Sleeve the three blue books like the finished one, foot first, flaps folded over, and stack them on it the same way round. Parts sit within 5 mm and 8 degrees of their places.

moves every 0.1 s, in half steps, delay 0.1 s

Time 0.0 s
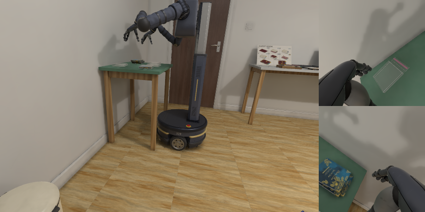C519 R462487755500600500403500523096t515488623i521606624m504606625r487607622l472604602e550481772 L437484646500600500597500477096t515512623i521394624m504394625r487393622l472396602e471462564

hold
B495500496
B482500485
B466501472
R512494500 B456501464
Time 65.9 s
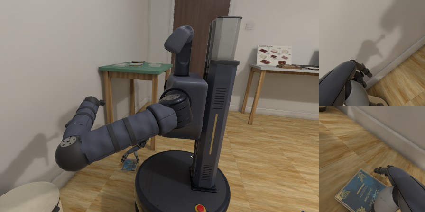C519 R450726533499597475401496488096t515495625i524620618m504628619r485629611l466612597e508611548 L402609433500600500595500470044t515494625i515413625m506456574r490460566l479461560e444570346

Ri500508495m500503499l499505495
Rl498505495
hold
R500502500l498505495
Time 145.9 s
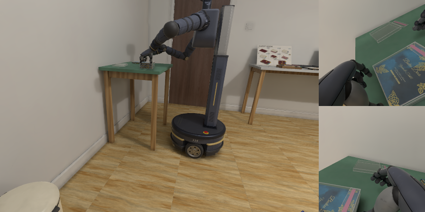C519 R465527656461580454408469524078t515501624i521593626m504593625r488594622l472595607e571517718 L472531607500598521599503490044t515494624i515413625m506457574r490460566l479461559e516473516

R499506496 L500508502
R499514492 L501516506
R497516486 L500516512e490506512
R498512480 L501512518
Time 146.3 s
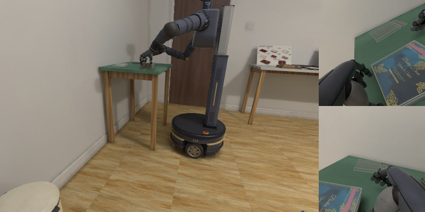C519 R465529655461580454408469524078t515501624i521593626m504593625r488594622l472595607e571518717 L472533608500598521599503490044t515494624i515413625m506457574r490460566l479461559e516474517

R498506478 L500506520
R498502480 L501504518
R499500484 L503500516
Rt507499501 L503500514
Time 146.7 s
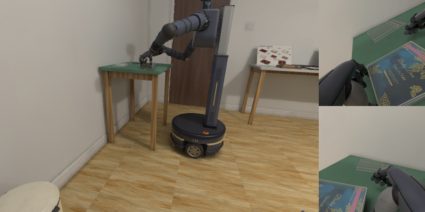C519 R465530652461580454408469524077t508501624i521593626m504593625r488594622l472595607e570519714 L472535611499598521600503490044t512494624i513412625m506457574r490460566l479461559e513475520

R501502496t510499501 L503500508t505500501i503501501
R502502502t513499501 L502500502
R502500510t514499501 L501502496t506500501
R503498514t514499500 L503500493t506500500i503501500
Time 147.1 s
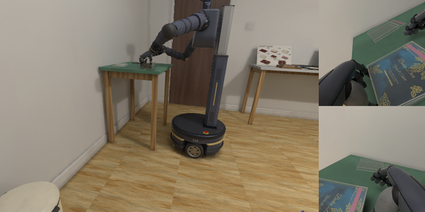C519 R465531653461580454408469523078t512500624i521593626m504593625r488594622l472595607e570519715 L472535610499598521599503490044t514494625i515412626m506457574r490460566l479461559e514475519

R503492514 L502494489t504499500i502502500
R503486514t507500500 L500488488t501489500i500512500m500500498r500499498l500500499
R500482510500502500500 L499482486t500480498i500520498m500500497r500500497l500500497
R499484508t497500500 L499484486t498503500i499496500m500500501r500500501l500500501
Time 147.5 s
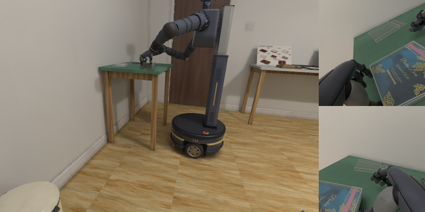C519 R465529655461580454408469524078t522500624i521593626m504593625r488594622l472595607e571518717 L472533608500598521599503490034t517487625i516420626m506456573r490460565l479461559e515474517

Rt493500500 L499490492r500500502
L500496498l500500502
R500500500t496500500
hold
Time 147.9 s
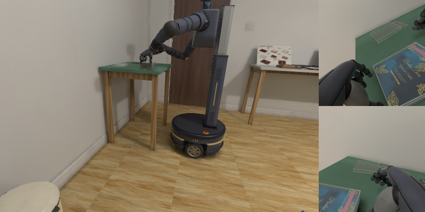C519 R465527656461580454408469525078t516500624i521593626m504593625r488594622l472595607e570517718 L472531607500598521599503490043t515493625i515413626m506457574r490460566l479461560e516472516

R500498500
R501494504 L499494496
R499486508 L499486492
R496472513 L498474488
R491460518e481478520 L496462487
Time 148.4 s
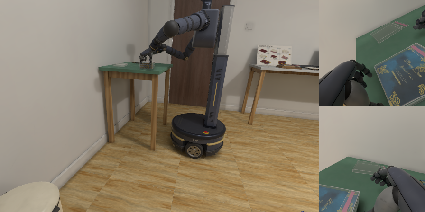C519 R465526657461580454408469525078t515500624i521593626m504593625r488594622l472595607e570517718 L471530606500598521599503490044t515494625i515413626m506456574r490460566l479461560e516471515

R482452522e474472523 L489454486
R476452523 L487454486
R479460518 L490462490
R486472511 L495476493
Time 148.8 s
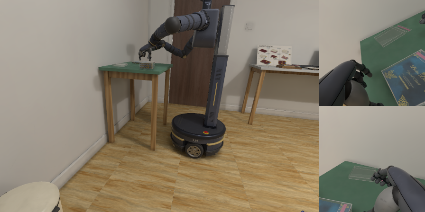C519 R462516661461580454408469524078t515500624i521593626m504593625r488594622l472595607e565512722 L470521603499598521599503490044t515494625i515413626m506456574r490460566l479461560e518467512

R493486505 L497488496
hold
hold
L500500500
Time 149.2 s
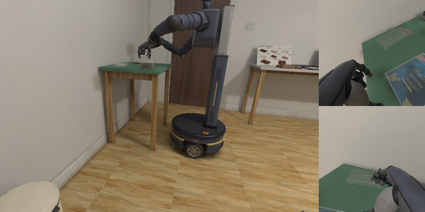C519 R460512663461580454408469524078t515500624i521593626m504593625r488594622l472595607e563510723 L469517602500598521599503490044t515494625i515413626m506456574r490460566l479461560e518465512

B500500501
B503500511
B507500528
R498500498 B510500545
L497502494 B512501554
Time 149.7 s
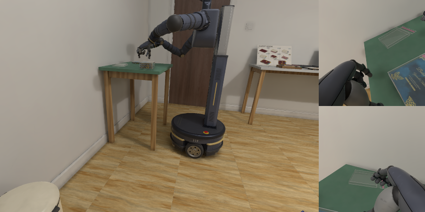C519 R457512658462580452407469521078t515500624i521593626m504593625r488594622l472595607e558510722 L469517598499598521600503493044t515494625i515413626m506456574r490460566l479461560e521465509

R499500496 B512501552
B510500539
L503498504 B505500520
R501498506 L501498506
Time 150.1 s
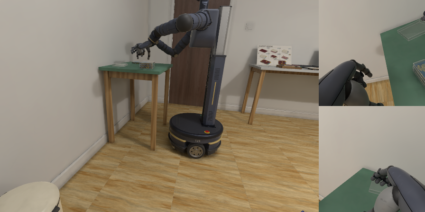C519 R448513636470580448405469507078t515500624i521593626m504593625r488594622l472595607e539510715 L468518578496598521600503508044t515494625i515413626m506456574r490460566l479461560e534465499

R503498506
hold
hold
hold
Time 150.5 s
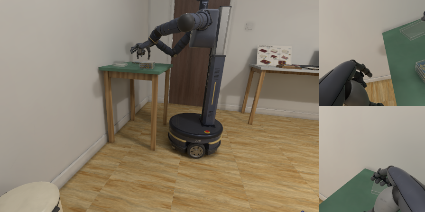C519 R448512636470580447405469506078t515500624i521593626m504593625r488594622l472595607e538510715 L469517578495598521600503509044t515494625i515413626m506456574r490460566l479461560e535465498

hold
hold
R491504504502498498500t500495500i500505500m500505500r500505500l500504498 L487502508500502500500
R477510508505498495500 L471508520
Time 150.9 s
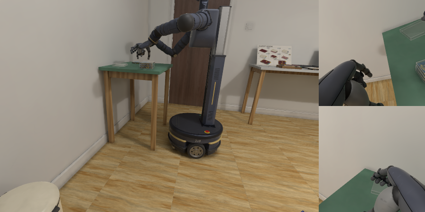C519 R448512636470580447405469507078t515500624i521593626m504593625r488594622l472595607e538510715 L469517578496598521600503509044t515494625i515413626m506456574r490460566l479461560e534465499

R460516515509496492500 L449514534500504500500
R447522520512494490500 L431520545500508500500
R439526523516494489500 L421522555500508500500
R437528524516492489500 L417522558500508500500
